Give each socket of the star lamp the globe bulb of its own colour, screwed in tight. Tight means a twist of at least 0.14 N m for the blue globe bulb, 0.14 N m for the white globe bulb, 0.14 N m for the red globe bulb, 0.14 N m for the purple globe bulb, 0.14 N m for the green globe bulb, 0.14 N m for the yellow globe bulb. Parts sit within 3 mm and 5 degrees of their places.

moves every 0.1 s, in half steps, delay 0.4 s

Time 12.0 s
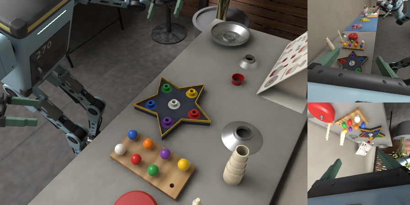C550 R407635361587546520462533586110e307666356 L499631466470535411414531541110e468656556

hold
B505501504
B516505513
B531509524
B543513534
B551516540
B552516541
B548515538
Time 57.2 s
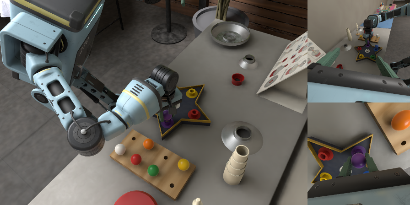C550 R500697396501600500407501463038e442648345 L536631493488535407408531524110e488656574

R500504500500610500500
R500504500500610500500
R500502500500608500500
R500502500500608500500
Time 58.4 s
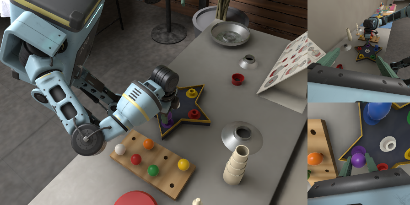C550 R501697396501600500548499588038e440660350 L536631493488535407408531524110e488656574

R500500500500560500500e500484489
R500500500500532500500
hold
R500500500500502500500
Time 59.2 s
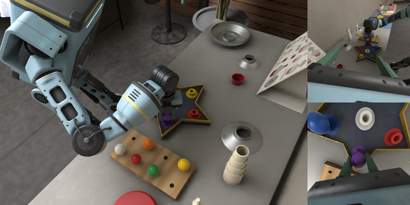C550 R500697396501600500600499507038e440662351 L536631493488535407408531524110e488656574

R500498500500426500500e507450476
R500500500500404500500
R500500500500396500500
R500500500501394501500
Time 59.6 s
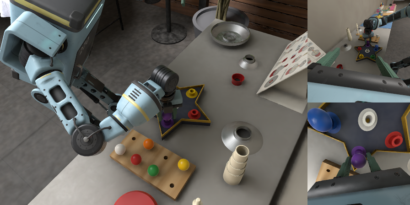C550 R500697396501600500598499519048e440660350 L536631493488535407408531524110e488656574

R500500500501392501500
R500498500501392499500
R500500500501394499500
R500500500500394500500
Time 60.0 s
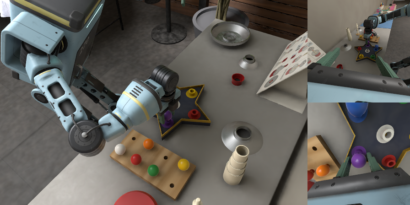C550 R500697396501600500561499579048e441653347 L536631493488535407408531524110e488656574

R500500500500392500500
R500500500501394499500
R500500500500394500500
R500498500500394500500
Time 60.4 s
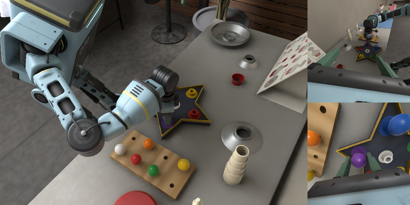C550 R500697396501600501484500599048e442650346 L536631493488535407408531524110e488656574

R500498500500394500500
R500500500500392500500
R500502500500392500500e503482494
R501500499501394499500
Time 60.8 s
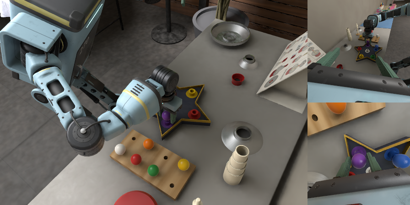C550 R500697396500600500417500556048e442647345 L536631493488535407408531524110e488656574

R500498500501394499500
R500500500500394500500
R500500500500392500500
R500500500500392500500
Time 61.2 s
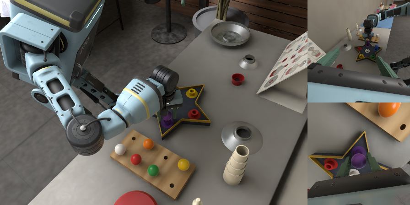C550 R500697396501600500403501477048e443644344 L536631493488535407408531524110e488656574

R500500500500394500500
R500500500500398500500
R500500500500416500500
R500498500500442500485
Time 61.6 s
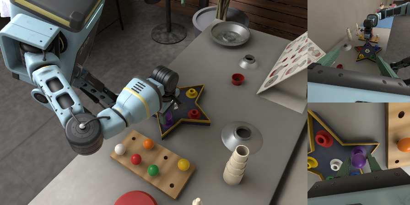C550 R500697396501600501450501413048e443642343 L536631493488535407408531524110e488656574

R500500500500490500500
R500500500500536500500
R500502500500574500500e500500500
R500502500500598500500
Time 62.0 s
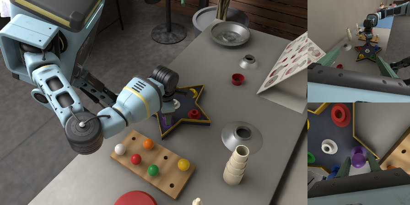C550 R500697396501600501517501401047e443640343 L536631493488535407408531524110e488656574

R500502500500606500494
R500502500499606501500
R500502500499606501500
R500502500500606500500
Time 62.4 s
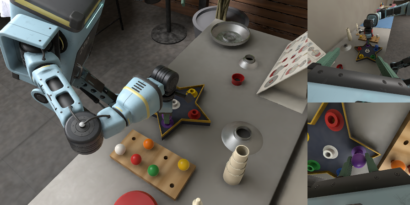C550 R500697396501600501482501402038e443640343 L536631493488535407408531524110e488656574

R500502500500608500500
R500502500499608501500
R500502500501608501500e500506503
R500502500501606501500
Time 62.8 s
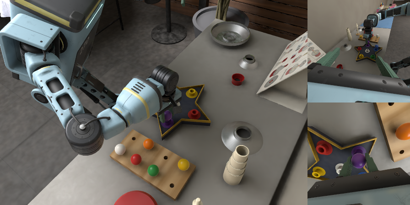C550 R500697396501600501416501445038e443643344 L536631493488535407408531524110e488656574

R500502500499606501500
R500502500499608501500
R500502500501608501500
R500502500501606501500
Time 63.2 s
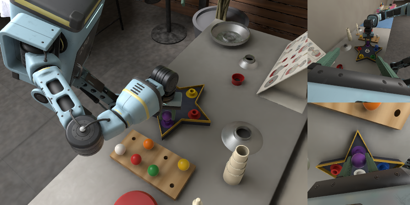C550 R500697396501600501403501524038e442645344 L536631493488535407408531524110e488656574

R500502500501606501500
R500502500501608501500
R500502500500608500500
R500502500500606500500e497510503
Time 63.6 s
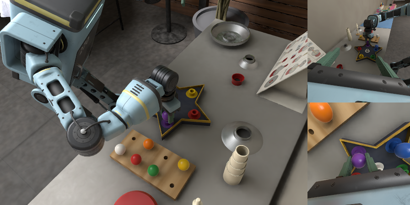C550 R500697396501600500451500587038e442648345 L536631493488535407408531524110e488656574

R500502500500606500500
R500502500500606500500
R500502500500608500500
R500502500500604500500
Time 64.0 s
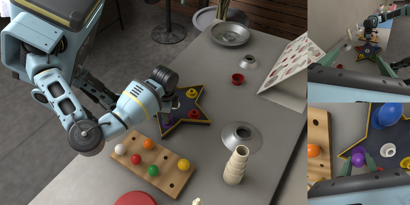C550 R500697396501600500530500595038e441651346 L536631493488535407408531524110e488656574

R500502500500584500500
R500502500500560500500
R500502500500532500500
hold
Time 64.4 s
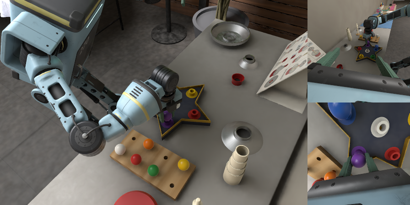C550 R500697396501600500590499544038e441654347 L536631493488535407408531524110e488656574

R500502500500502500500
hold
hold
R500502500500476500510
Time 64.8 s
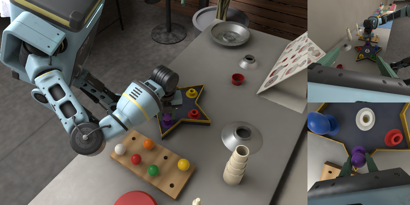C550 R500697396501600500600499507038e441657348 L536631493488535407408531524110e488656574

R500502500500450500500
R500500500501424499500
R500498500501404499500
R500498500500396500500
R501500499500394500500
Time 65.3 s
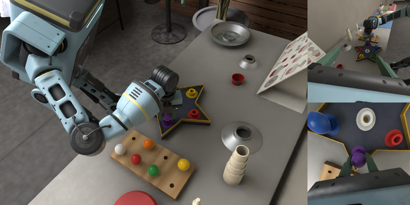C550 R500697396501600500599499514045e441657348 L536631493488535407408531524110e488656574

R501500499500392500500e503478492
R500500500500392500500
R500498500501394499500
R500500500501394499500
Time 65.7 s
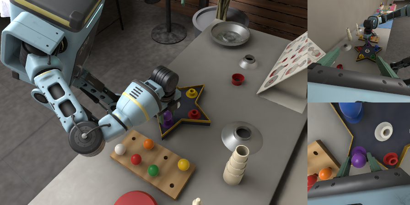C550 R500697396501600500569499573048e441654347 L536631493488535407408531524110e488656574

R500500500500392500500
R500500500500392500500
R500500500500394500500
R500500500500394500500
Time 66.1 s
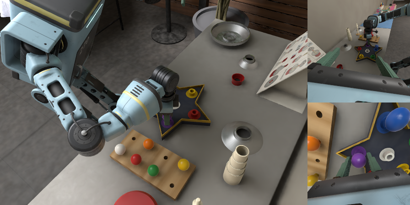C550 R500697396501600501494499600048e442650346 L536631493488535407408531524110e488656574

R500500500501392499500
R500500500501394499500
R500500500500394500500
R500498500500392500500e506482497
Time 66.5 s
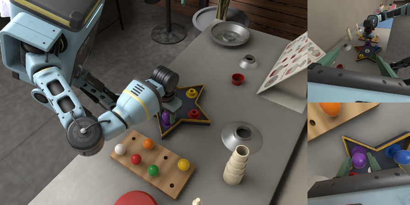C550 R500698396501600500423500564048e442647345 L536631493488535407408531524110e488656574

R500500500500392500500
R500500500500394500500
R500500500500394500500
R500500500500394500500
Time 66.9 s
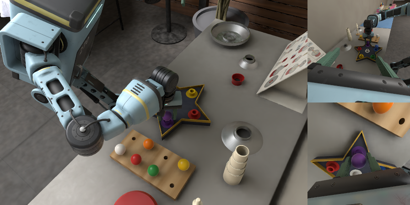C550 R500697396501600501401501488048e442645344 L536631493488535407408531524110e488656574

R500500500500394500500
R500500500500396500500
R500500500500416500500
R500500500500444500485
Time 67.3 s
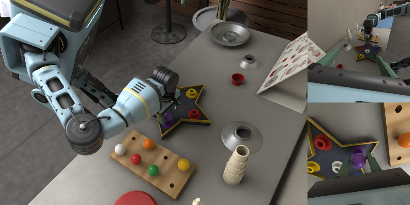C550 R500697396501600501441501419048e443642344 L536631493488535407408531524110e488656574

R500500500500490500500
R500500500500536500500e499498499
R500500500500574500500
R500500500500598500500
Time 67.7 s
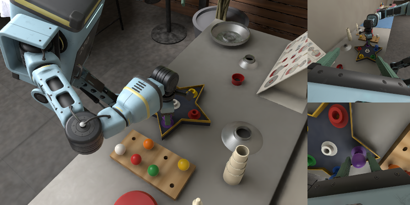C550 R500697396501600500512500401048e443640343 L536631493488535407408531524110e488656574

R500500500500606500494
R500500500500606500500
R500500500500606500500
R500500500500608500500e499506501
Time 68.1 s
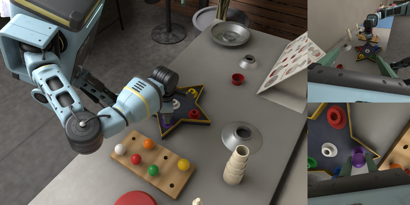C550 R500698396501600501492501400038e443640343 L536631493488535407408531524110e488656574

R500500500500608500500
R500500500500606500500
R500500500500606500500
R500500500500608500500
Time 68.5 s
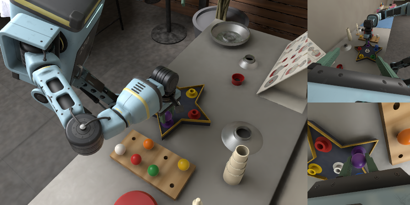C550 R500698396501600501422501437038e443643344 L536631493488535407408531524110e488656574

R500500500500606500500
R500500500500606500500e499508501
R500500500500608500500
R500500500501608501500
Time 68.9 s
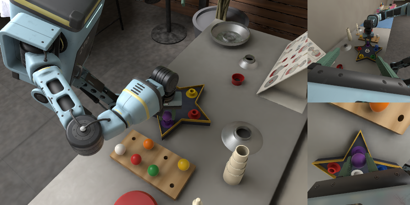C550 R500698396501600500401501514038e442645344 L536631493488535407408531524110e488656574

R500500500501608501500
R500500500500606500500
R500500500500606500500
R500500500500608500500
